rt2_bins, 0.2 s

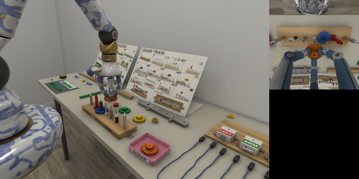R 453 28 116, -1 0 -100, 51 86 0, 23, tips 0 -19 146, 17 10 146, -18 10 147. Base. Camera 65 -557 415, 62 69 -37, 74 -67 1

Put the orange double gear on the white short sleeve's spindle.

0 124 128 128 128 128 123 239 128 128 128 128 128 128 128 128 128 128 128 128
